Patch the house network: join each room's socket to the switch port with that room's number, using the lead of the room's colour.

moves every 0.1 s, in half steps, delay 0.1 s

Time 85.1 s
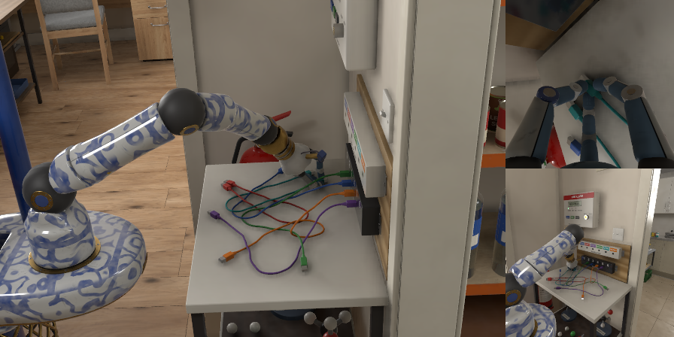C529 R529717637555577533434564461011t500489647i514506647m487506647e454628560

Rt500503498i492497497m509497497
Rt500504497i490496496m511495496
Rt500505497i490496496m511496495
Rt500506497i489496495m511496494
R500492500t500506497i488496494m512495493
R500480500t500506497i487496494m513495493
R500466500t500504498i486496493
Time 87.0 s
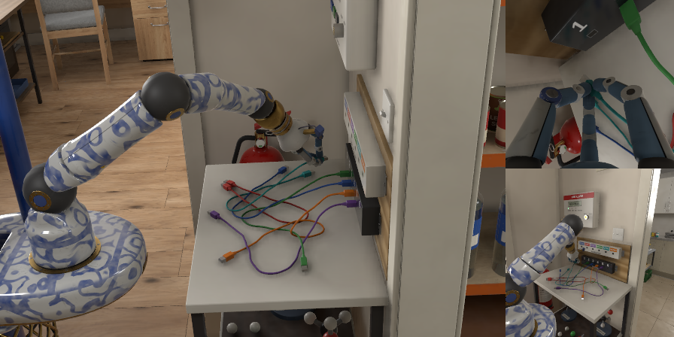C529 R528695631559575530433566466006t500494645i513506647m488505647e446616554

R492478398501524496500e453456461
R491490396501526494500t500501499m515497493
R491498394501528494500
R491504392501528496500i485497493
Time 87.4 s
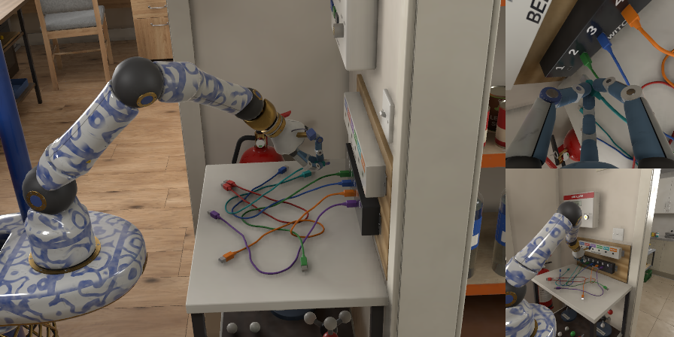C529 R526689609566573519430569479006t500493645i513506646m488505647e435605546

R491508394501526496500t500501500
R491512394499524494500e471486472
R495516393499522496500e482496466
R504522398499520496500
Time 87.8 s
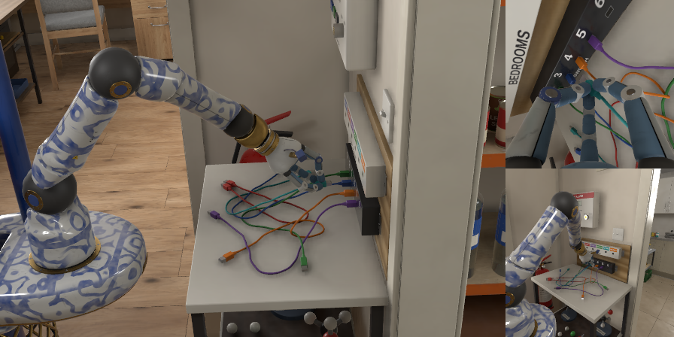C529 R524690585572569507431572494007t500493645i513506646m488505647e427600541

R522528422499514496500
R537530452500508498500m516498492
R538524472500506500500
R529516489t501500500
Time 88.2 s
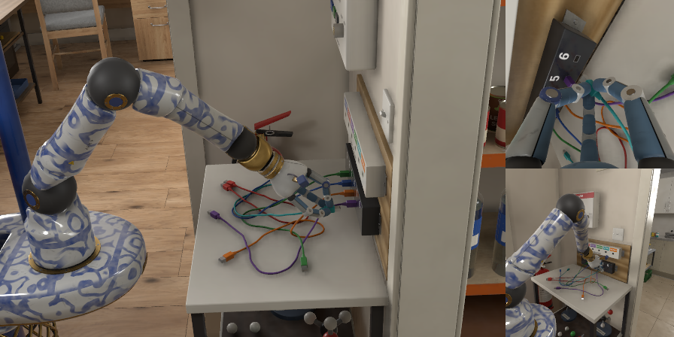C529 R529696568573568499432573501006t500493645i513506646m488505647e429603535

R514508498
hold
R500500500
Ri484498492
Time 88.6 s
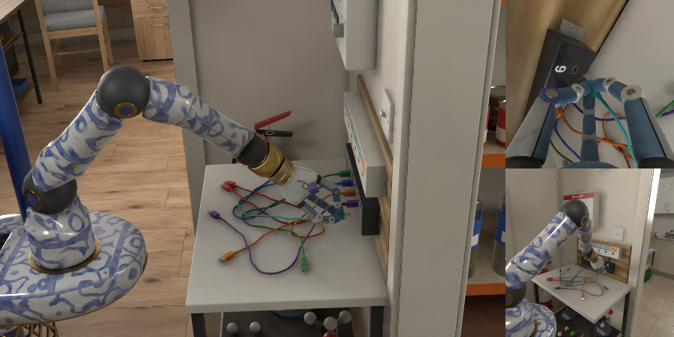C529 R532698566573568498432573502007t500493645i513506646m488505647e432606534

hold
hold
hold
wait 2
R510498500499494506500
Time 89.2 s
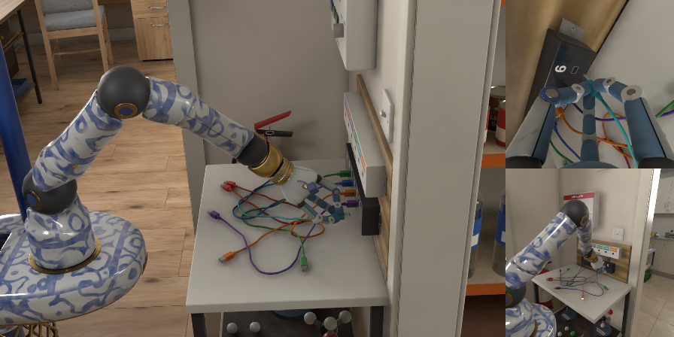C529 R532698566573568498432573502007t500493645i513506646m488505647e432606534

R522496500498488511500
R522494500499490506500
R518496499
R514498498
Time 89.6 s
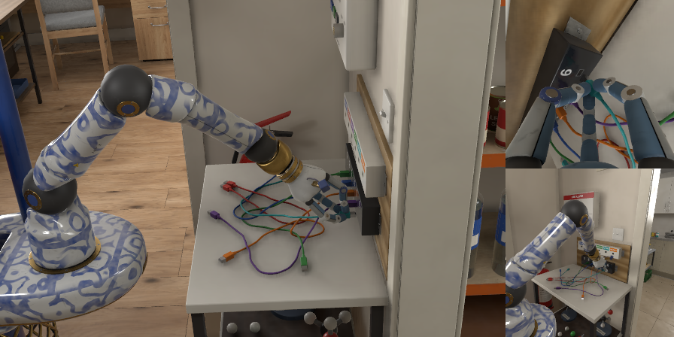C529 R536698566570571502429570497007t500493645i513506646m488505647e433606536

R512500500i485497492
R514500500
R512500500
R508500501
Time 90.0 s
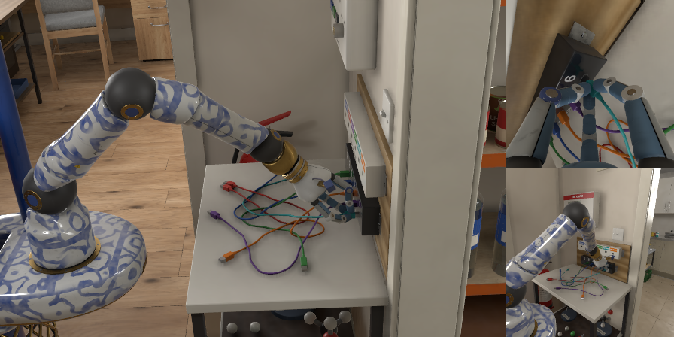C529 R539698566570571502429570498007t500493645i513507646m488506647e434608536

Ri485496493
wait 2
Rt500501499i483495491m518495490
R506500499t500502499
R508500501i482494491m519495490
